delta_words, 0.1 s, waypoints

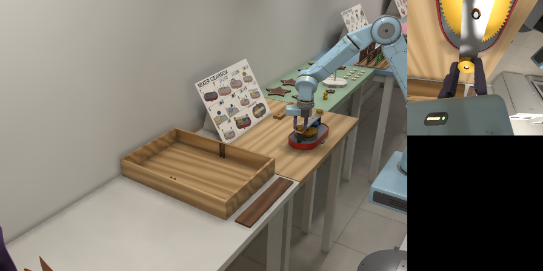R 383 748 1513, 0 100 0, 98 0 -21, 29. Base. Camera 1702, -2 46 89, 100 4 0

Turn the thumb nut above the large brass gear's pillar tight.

R left 2 near 4 cw 15 close 9 B500501500
